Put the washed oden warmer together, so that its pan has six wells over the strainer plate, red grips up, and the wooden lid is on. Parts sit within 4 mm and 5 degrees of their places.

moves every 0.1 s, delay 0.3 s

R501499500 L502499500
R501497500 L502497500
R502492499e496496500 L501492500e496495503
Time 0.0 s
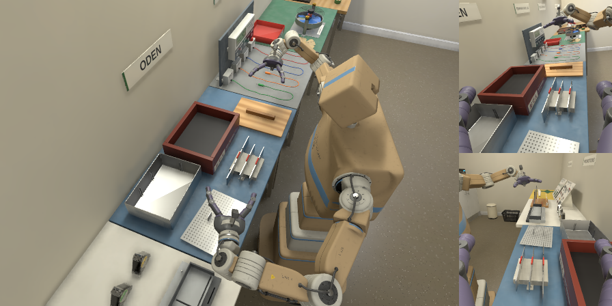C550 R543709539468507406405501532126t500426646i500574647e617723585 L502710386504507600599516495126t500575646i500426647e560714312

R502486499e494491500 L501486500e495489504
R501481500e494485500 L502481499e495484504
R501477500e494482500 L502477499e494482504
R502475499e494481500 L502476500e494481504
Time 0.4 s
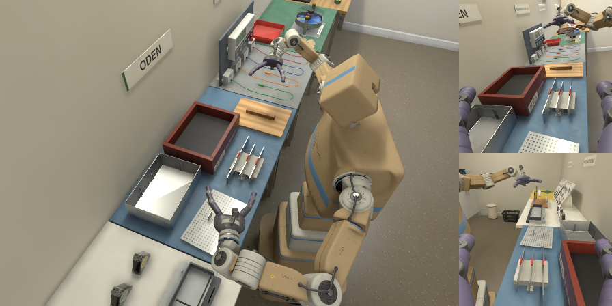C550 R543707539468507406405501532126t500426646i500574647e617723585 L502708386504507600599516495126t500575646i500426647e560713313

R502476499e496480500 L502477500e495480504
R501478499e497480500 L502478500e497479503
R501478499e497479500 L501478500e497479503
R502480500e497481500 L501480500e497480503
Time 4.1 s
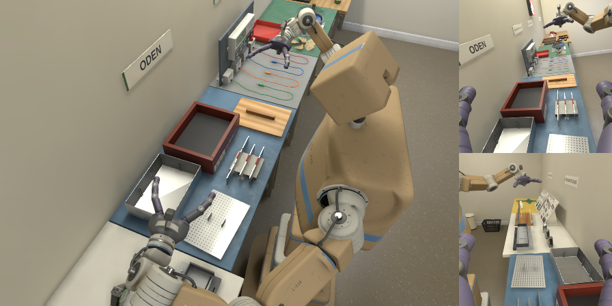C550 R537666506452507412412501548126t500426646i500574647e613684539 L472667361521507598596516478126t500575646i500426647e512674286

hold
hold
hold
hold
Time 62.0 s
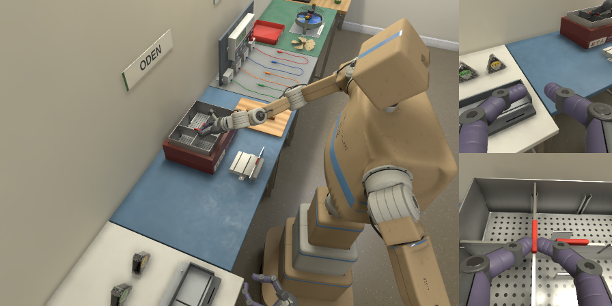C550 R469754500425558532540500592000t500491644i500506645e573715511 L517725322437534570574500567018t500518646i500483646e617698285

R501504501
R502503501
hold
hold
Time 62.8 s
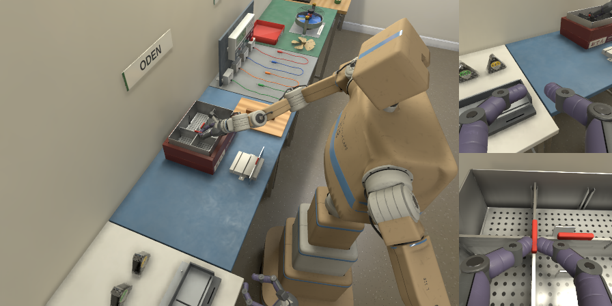C550 R469757500425558532540500592000t500491644i500506645e574716510 L517724322437534570574500567018t500518646i500483646e617698285

R501487501t500496500i500504500
R503477500500499500500t500501499i500499499
R510475498500497500500t500497500i500505500
R517478496500494500500t500496501i500508501
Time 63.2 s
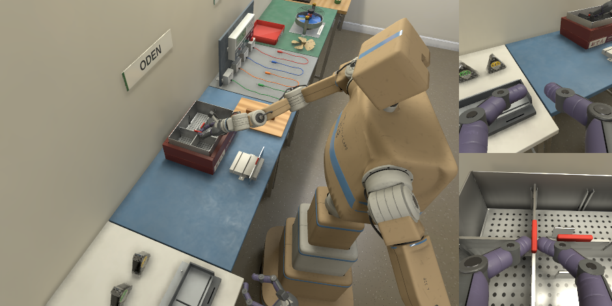C550 R469756500425558532540500592005t500488645i500509645e574715510 L517724322437534570574500567018t500518646i500483646e617698285

R523484494500489500500t500494501i500509501
R526491494500484499500t500496501i500506501
R527495494500482499500e530513514
R526497493501482499500
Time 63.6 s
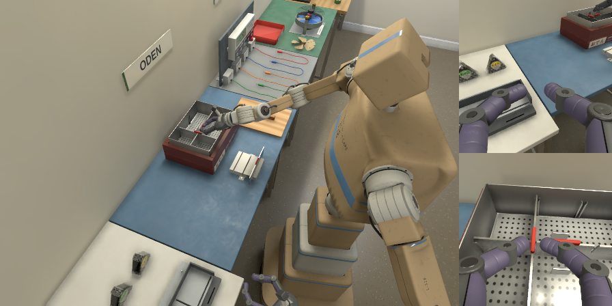C550 R475746497423558525530500595016t500483645i500515646e579717517 L517724322437534570574500567018t500518646i500483646e617698285

R526499493501481499500t500499500
R527501493500481499500i500501500
R527502493500482499500
R527502493500481499500
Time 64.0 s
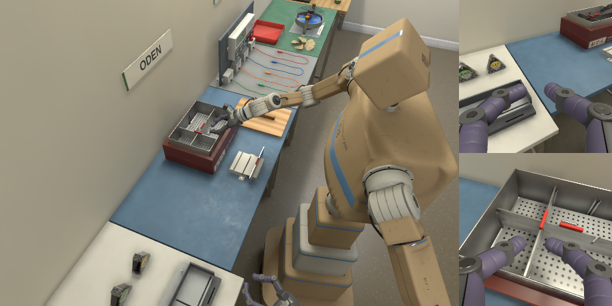C550 R486744493419559504504498600020t500481646i500518646e592722521 L517724322437534570574500567018t500518646i500483646e616698284

R526503493499481499500
R527504492499481498500
R526504492500481498500e510488520
R526505493500481498500
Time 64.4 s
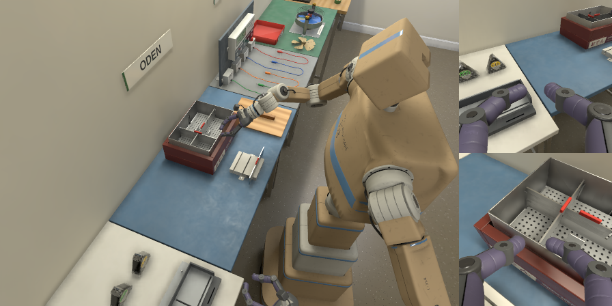C550 R496745490421560485480497598022t500481646i500519646e599723525 L517724322437534570574500567018t500518646i500483646e616698284

R526505493500481498500
R526505492500481499500
R525506492500482499500
R525506493500481499500
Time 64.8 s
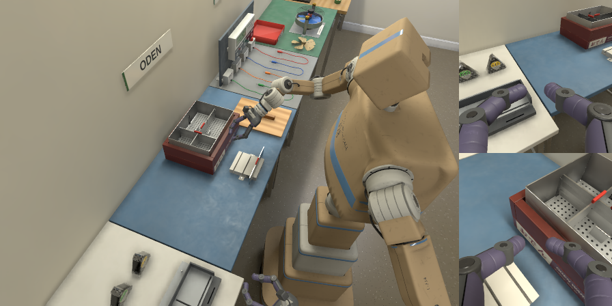C550 R507747486429562465454498589022t500481646i500519646e604719533 L517724322437534570574500567018t500518646i500483646e616698284

R524507494500482498500
R525508493500481498500
R524508492500481499500
R524509492500481499500
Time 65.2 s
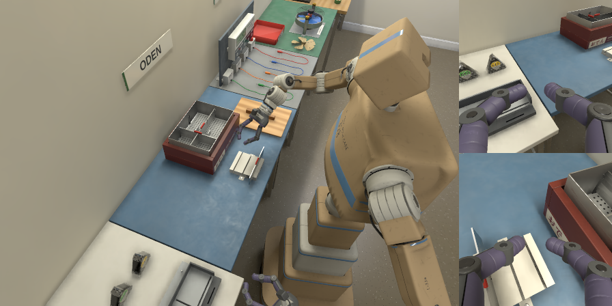C550 R518750482442563448432498573022t500481646i500519646e608715538 L517724322437534570574500567018t500518646i500483646e616698284

R523511493500482499500
R522514493500484499500
R518516495500489499500
R513515496500494500500
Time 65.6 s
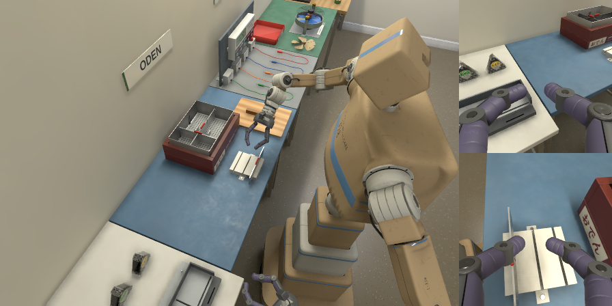C550 R528755478460564434414499551022t500481646i500519646e608713540 L517724322437534570574500567018t500518646i500483646e616698284

R507510498500497500500
hold
hold
hold
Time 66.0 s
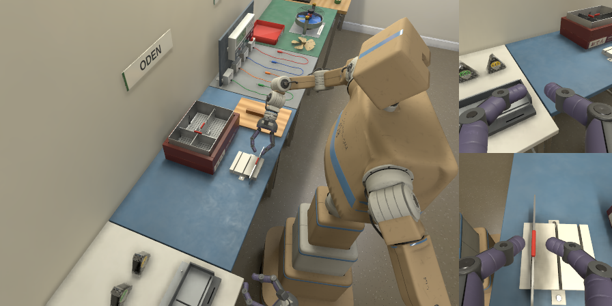C550 R535761476470564429408500539022t500481646i500519646e607713540 L517724322437534570574500567018t500518646i500483646e616698284

R500509497t500502499i500497499
R499519495t500511496i500483494
R499519496501501499500t500503499i500495498
R500516499t500510497i500484494
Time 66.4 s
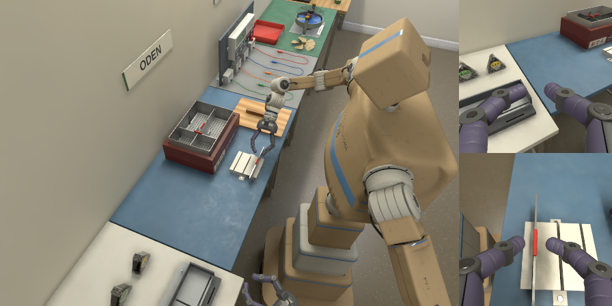C550 R535763475471564429408500538021t500481645i500518646e607714539 L517724322437534570574500567018t500518646i500483646e616698284

R501511500t500499503i500502504
R502507500
Rt500502500i500497500
Rt500518492i500476487
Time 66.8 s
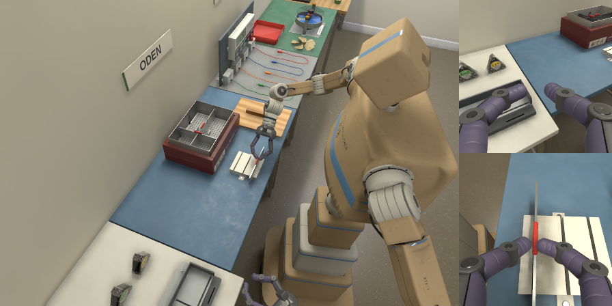C550 R534770474471565430408501539001t500489643i500507642e606716536 L517724322437534570574500567018t500518646i500483646e616698284

R501499501t500527485i500463475
Rt500520489i500472483
Rt500513494i500480490
Rt500510496i500485493
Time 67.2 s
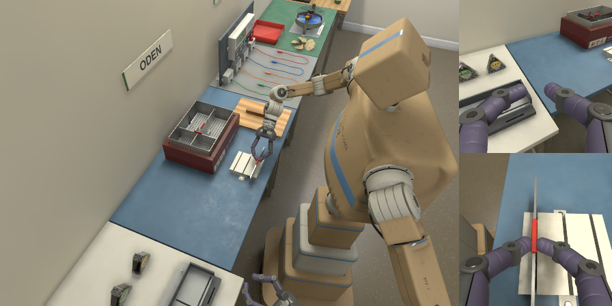C550 R535772474471565430408501539000t500490644i500507644e606717536 L517724322437534570574500567018t500518646i500483646e616698284

R501496500i500484492
R501486500
R500472501
R498460504
R494452507t500513494i500482491
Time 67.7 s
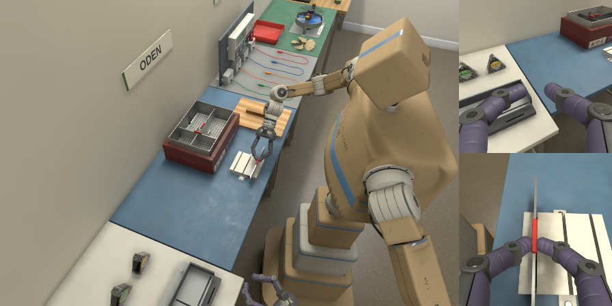C550 R535772474471565430408501539001t500490645i500507645e606717536 L517724322437534570574500567018t500518646i500483646e616698284

R487452512499503501500t500516492i500478488
R481458517499507500500t500518490i500474485
R481468518499513500500t500521488i500471481
R484477516500517501500t500523486i500467478
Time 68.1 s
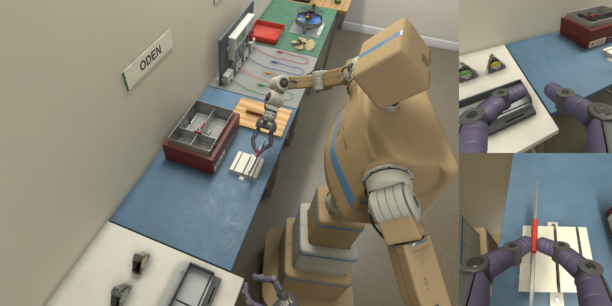C550 R533756475470565430408500539001t500490645i500507645e604712540 L517724322437534570574500567018t500518646i500483646e616698284

R486482514500518501500t500525484i500464474
R484484514500518500500
R483486515500518500500
R483487515500518501500
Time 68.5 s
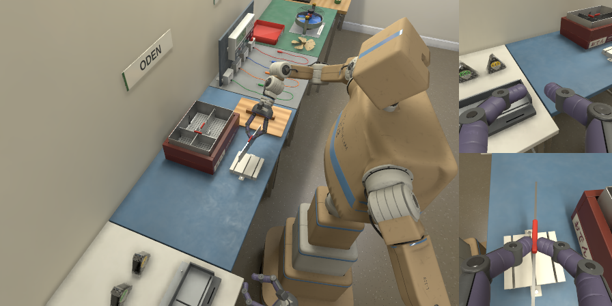C550 R525743482458565436416500555000t500491645i500507645e603707543 L517724322437534570574500567018t500518646i500483646e616698284

R483487516500519501500
R483489515500518501500
R482490515500518501500
R481491516500519500500
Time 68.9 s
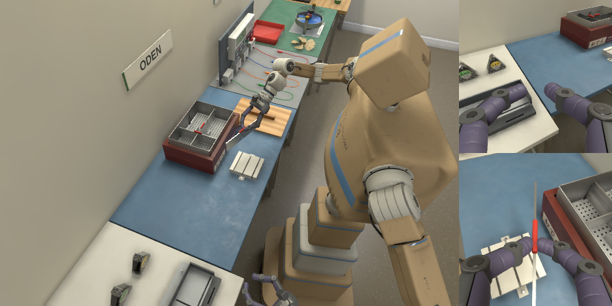C550 R516736490441565452437500577000t500491644i500507645e603707544 L517724322437534570574500567018t500518646i500483646e616698284

R481491516500519500500e486505492
R481492516500518501500e481521474
R480493516501518501500e475533455
R481495516501518500500e473529451
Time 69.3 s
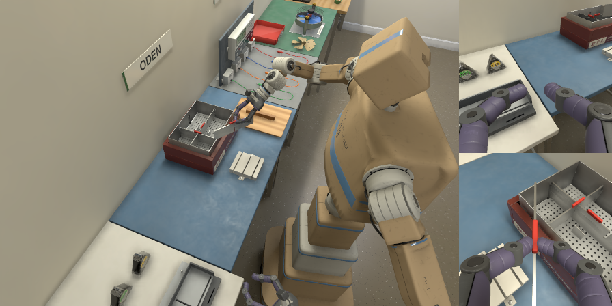C550 R507733497430565470460500592000t500491644i500507645e599708541 L517724322437534570574500567018t500518646i500483646e616698284

R482496516500519500500e477517462
R482497516500519500500e483507476
R481497516501519501500e487503484
R480498516501518501500e491503486
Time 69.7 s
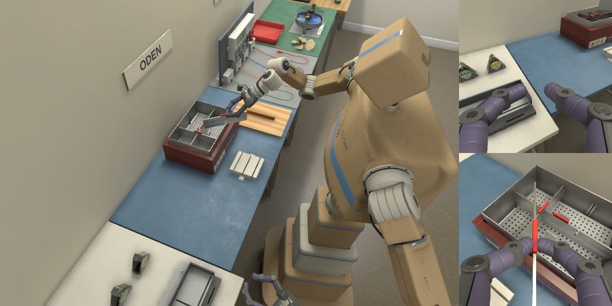C550 R499730504424564487482499598000t500491644i500507645e591717527 L517724322437534570574500567018t500518646i500483646e616698284

R480499516501518500500e494502491
R480501517501519500500e496496501
R481504517501518501500e496491509
R482506517501516501500e493487513
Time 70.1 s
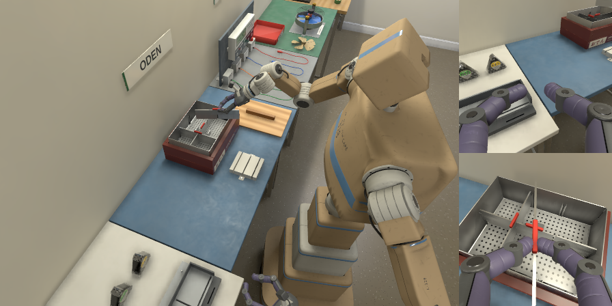C550 R489730512424564510513499599000t500491644i500507645e584719518 L517724322437534570574500567018t500518646i500483646e616698284

R486510515501512501500e493488511
R490512511501506501500e497492508
R496508506500502501500
hold
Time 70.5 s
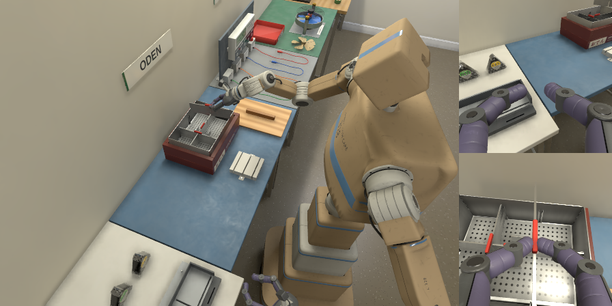C550 R481732518429564528535499594000t500491644i500507645e582716521 L517724322437534570574500567018t500518646i500483646e617698284

hold
hold
R501499501
R500501501
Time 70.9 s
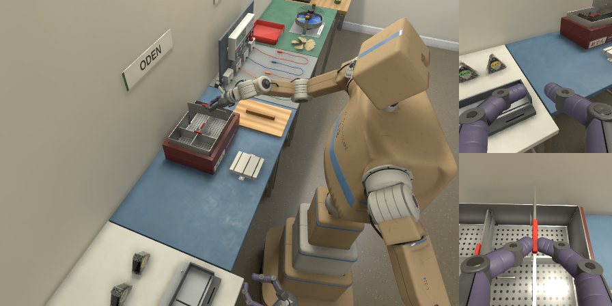C550 R478736521430564532541499591000t500491644i500507645e581715522 L517724322437534570574500567018t500518646i500483646e617698285

R499502501499500500500
R500503501e500503495
R501504501
R502505501
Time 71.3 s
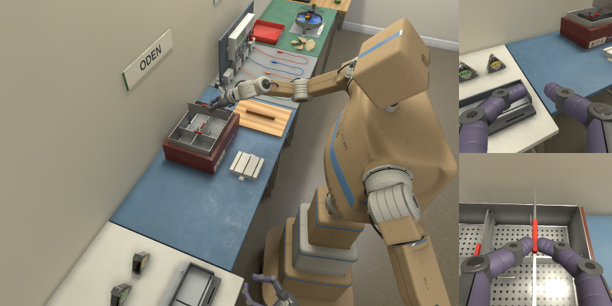C550 R478736521430564532540499591000t500491644i500507645e581715522 L517725322437534570574500567018t500518646i500483646e617698285

R501503501
R500502502500500501500
R500501502500500502500
R501502501501500503500
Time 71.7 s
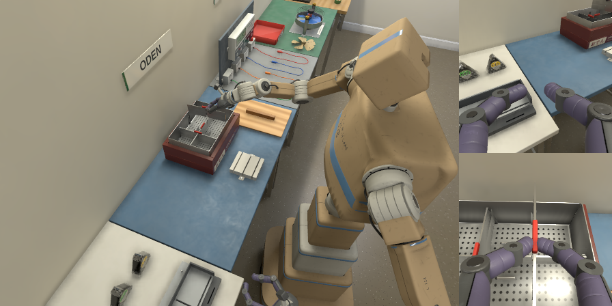C550 R477738521430564531540499591000t500491644i500507645e582715522 L517725322437534570574500567018t500518646i500483646e617698285

R503503500501499503500
R504503500501500502500
R503504500501500502500
R502504500
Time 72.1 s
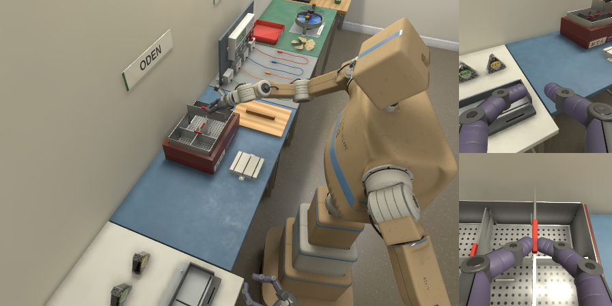C550 R477740521429562532540500591000t500491644i500507645e582715523 L517724322437534570574500567018t500518646i500483646e616698285

R502504501
R501504501
R501505501
R501504501
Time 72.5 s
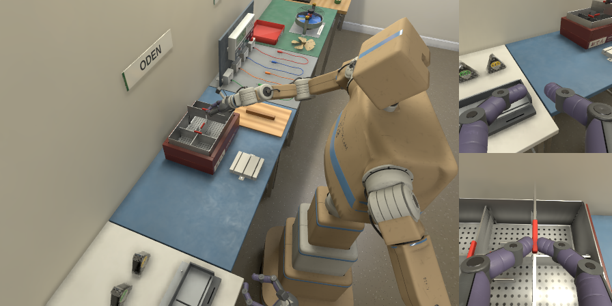C550 R478742521427560532540500592000t500491644i500507645e584715525 L517724322437534570574500567018t500518646i500483646e616698285

R502504501
R502504500
R502505500
R501505501
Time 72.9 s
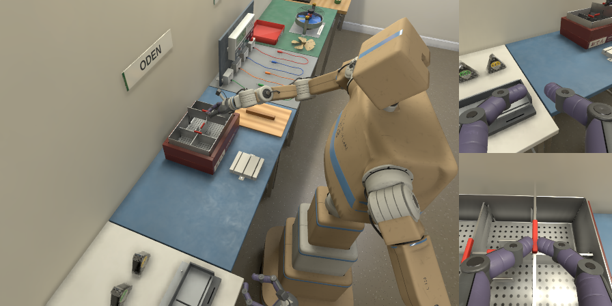C550 R477745521427560532540500592000t500491644i500507645e584715525 L517724322437534570574500567018t500518646i500483646e616698284

R501505501
R501504501
R502504501
R502504500
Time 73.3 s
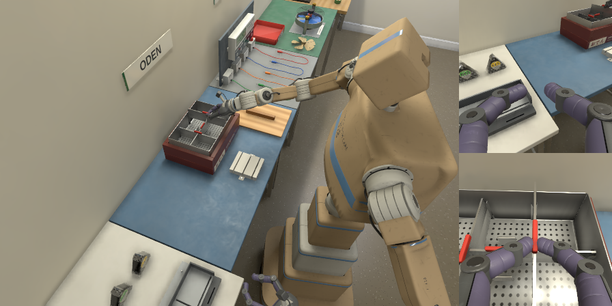C550 R477748521427560532540499592000t500491644i500507645e585715525 L517724322437534570574500567018t500518646i500483646e616698285

R501504501
R501504501
R501504501
R502504500
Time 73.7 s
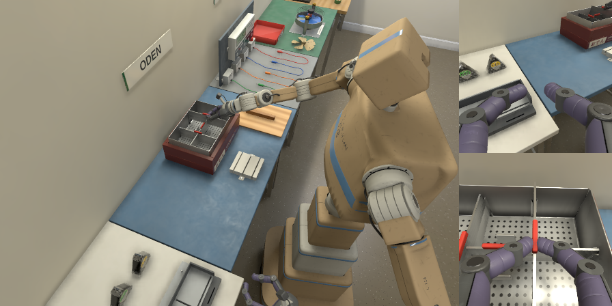C550 R478750521427560532540500592000t500491644i500507645e585716525 L517724322437534570574500567018t500518646i500483646e616698285

R502504500
R501505501
R501505501
R501504501
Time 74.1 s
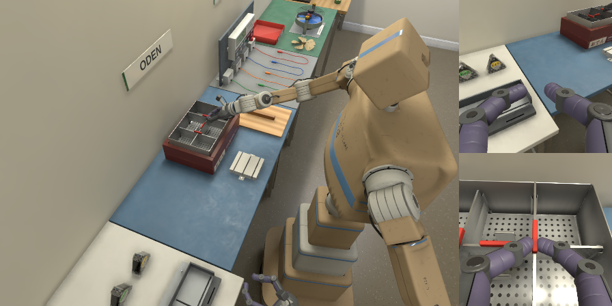C550 R477752521427560532540500592000t500491644i500507645e585716524 L517724322437534570574500567018t500518646i500483646e616698285

R501504501
R501504501
R502504501
R502502501
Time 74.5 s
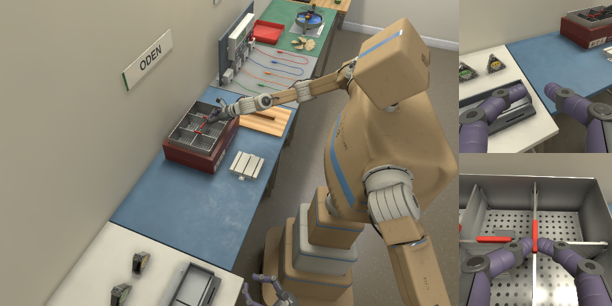C550 R477755521427560532540500592000t500491644i500507645e585716524 L517724322437534570574500567018t500518646i500483646e616698285

hold
R501499501
hold
Rt500523486i500465475
